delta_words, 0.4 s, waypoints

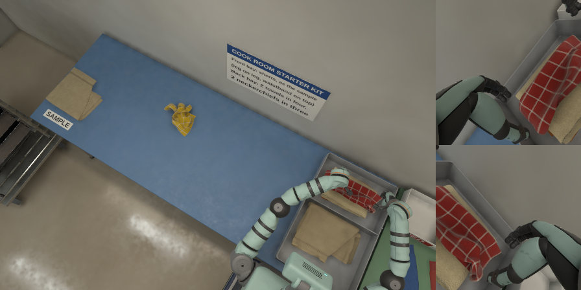R 746 1520 257, -6 99 -10, 47 12 87, 55, tips 13 5 105, 18 72 105, 3 72 105. L 550 1514 372, -7 99 -12, -63 -14 -77, 58, tips 13 -4 104, 17 -74 105, 4 -74 105. Base. Camera 1707, -2 94 34, 100 2 0

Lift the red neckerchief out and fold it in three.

R left 9 down 29 away 13 tipaway 7 cw 1 tipright 4 close 10t501509499i500492499m500495500 L right 0t500500500i500499500m500500500 B500500500
